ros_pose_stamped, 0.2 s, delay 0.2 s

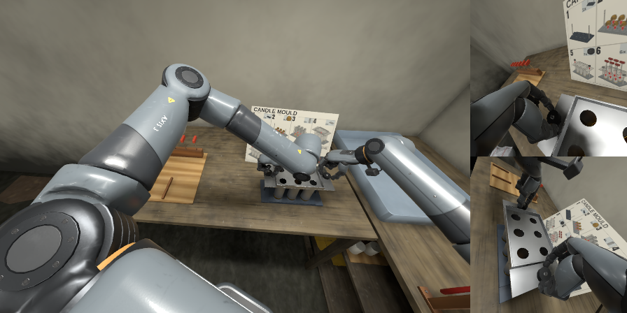R 654 -114 152, -1 -1 -100, 38 92 -1, 15, tips 17 24 124, 25 67 125, 6 44 75, -13 40 66. L 554 106 153, 0 0 -100, -19 -98 0, 14, tips 16 -25 124, 25 -67 125, 6 -44 75, -13 -40 67. Base. Head 27 45. Camera 123 37 648, 63 32 -70, 46 -89 0
right_pose: {position: {x: 0.6535, y: -0.1138, z: 0.1521}, orientation: {x: -0.195, y: -0.981, z: 0.005, w: 0.004}}
right_gripper: {position: 0.0147}
right_thumb: {thumb_x: 0.0165, thumb_y: 0.0241, thumb_z: 0.1235}
right_index: {index_x: 0.0253, index_y: 0.0666, index_z: 0.1251}
right_middle: {middle_x: 0.0056, middle_y: 0.0441, middle_z: 0.0746}
right_ring: {ring_x: -0.0131, ring_y: 0.0405, ring_z: 0.0664}
left_pose: {position: {x: 0.5539, y: 0.1056, z: 0.1526}, orientation: {x: 0.995, y: -0.097, z: -0.001, w: 0.000}}
left_gripper: {position: 0.0140}
left_thumb: {thumb_x: 0.0156, thumb_y: -0.0250, thumb_z: 0.1235}
left_index: {index_x: 0.0253, index_y: -0.0668, index_z: 0.1254}
left_middle: {middle_x: 0.0056, middle_y: -0.0441, middle_z: 0.0750}
left_ring: {ring_x: -0.0131, ring_y: -0.0400, ring_z: 0.0669}
base: {forward: 0.0000, left: 0.0000, turn_left: 0.000}
head: {pan: 0.473, tilt: 0.779}

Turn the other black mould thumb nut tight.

right_pose: {position: {x: 0.6540, y: -0.1171, z: 0.1506}, orientation: {x: -0.457, y: -0.889, z: 0.010, w: 0.002}}
right_gripper: {position: 0.0000}
right_thumb: {thumb_x: 0.0176, thumb_y: 0.0397, thumb_z: 0.1195}
right_index: {index_x: 0.0242, index_y: 0.0526, index_z: 0.1204}
right_middle: {middle_x: 0.0056, middle_y: 0.0441, middle_z: 0.0716}
right_ring: {ring_x: -0.0131, ring_y: 0.0405, ring_z: 0.0633}
left_pose: {position: {x: 0.5566, y: 0.1074, z: 0.1513}, orientation: {x: 0.930, y: -0.366, z: -0.003, w: 0.006}}
left_gripper: {position: 0.0000}
left_thumb: {thumb_x: 0.0175, thumb_y: -0.0374, thumb_z: 0.1205}
left_index: {index_x: 0.0242, index_y: -0.0527, index_z: 0.1213}
left_middle: {middle_x: 0.0056, middle_y: -0.0441, middle_z: 0.0720}
left_ring: {ring_x: -0.0131, ring_y: -0.0400, ring_z: 0.0639}
base: {forward: 0.0001, left: 0.0000, turn_left: 0.000}
